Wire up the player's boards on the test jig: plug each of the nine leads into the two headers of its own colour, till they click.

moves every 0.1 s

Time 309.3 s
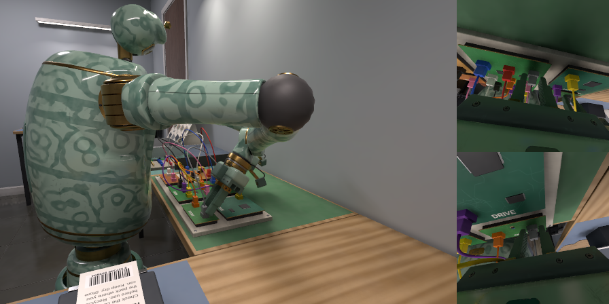C512 R488573409445579473544499410025e524504357 L499572457444578472543498410025e475512517

R509479505 L511475506
R513470507 L514465508
R515463507 L516457509501500500500
R516459509500500499500 L512454512501500498500
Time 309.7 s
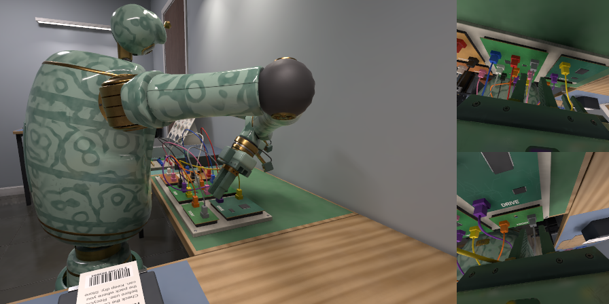C512 R493561412445579473544500410025e524497357 L505558461444578472543499410025e476503515

R516457513501500498500 L504456517502500496500
R514457519502500495500 L493459525503500494500
R513459525503500492500 L483463532504500491500e482474542
R512461530505500490500 L476465536505500489500
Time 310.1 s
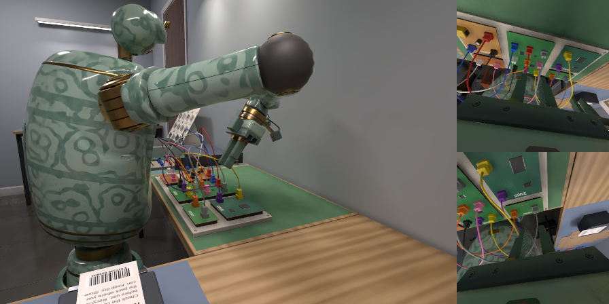C512 R499545418449582475543499410025e524487361 L504542469450583475543499410025e471490527

R511462534506500488500e499472522 L473467538506500489500
R511462535506500487500 L471466538506500489500
R511462535506500487500 L471467539506500488500
R510464533506500487500 L473468538506500489500
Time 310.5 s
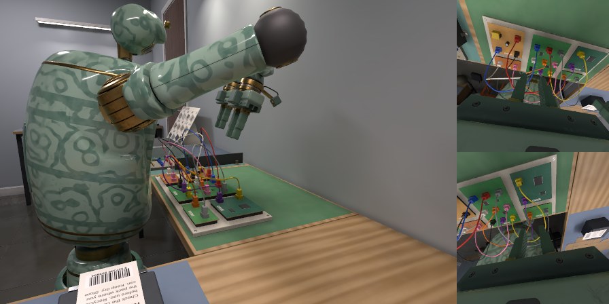C512 R504526434467593484543500410025e523475371 L491526487468593484543499410025e456479545

R509468529506500488500 L475471534506500490500
R507475523504500491500 L480476527505500492500
R505483515503500495500 L486483518503500495500
R503491508502500497500 L492491510502500498500
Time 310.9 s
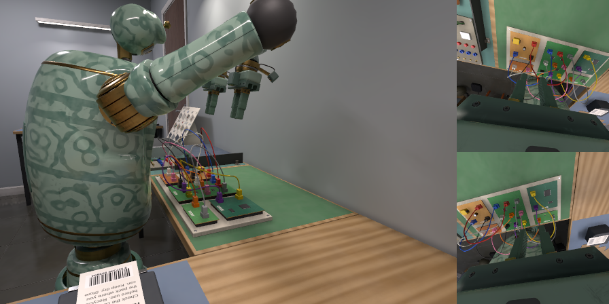C512 R507515445479597490543500410025e520468378 L482515498480598490543499410025e442471554

L497497504501500499500
R500499500
hold
hold
hold
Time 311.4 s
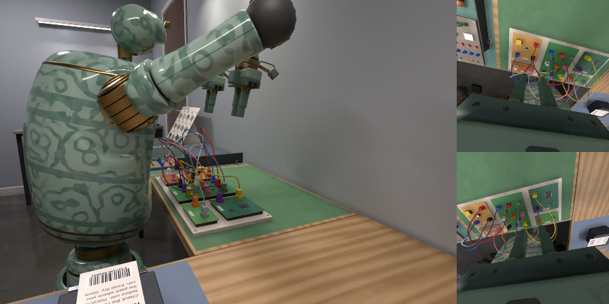C512 R508515445481598491543500410025e520467378 L482514499481598491543500410025e441471554

B497500500
B486500500
B472500501
B458500502
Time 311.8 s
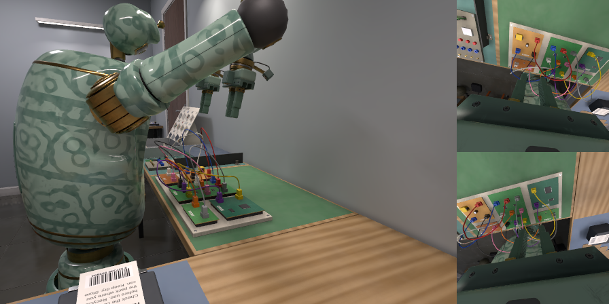C512 R503515443480598491543500410025e515467376 L477515497481598491543500410025e435471552

B448500502
B441500502
B440500502
B442500502
